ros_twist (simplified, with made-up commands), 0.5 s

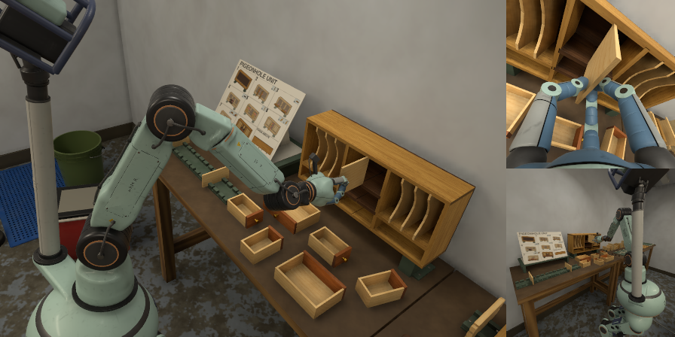R 552 -312 248, 95 -15 -27, -16 -99 -1, 1, tips 0 -12 146, 5 5 146, -5 5 145. Base. Camera -341 -728 943, 63 53 -57, 68 -73 6

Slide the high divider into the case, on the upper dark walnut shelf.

twist: {linear: {x: 0.042, y: -0.008, z: 0.001}, angular: {x: 0.00, y: 0.00, z: 0.00}}
gripper: {position: 0.011}
thumb: {thumb_x: 0.000, thumb_y: 0.000, thumb_z: 0.000}
index: {index_x: 0.000, index_y: 0.000, index_z: 0.000}
middle: {middle_x: 0.000, middle_y: 0.000, middle_z: 0.000}
cmd_vel: {linear: {x: 0.000, y: 0.000}, angular: {z: 0.000}}
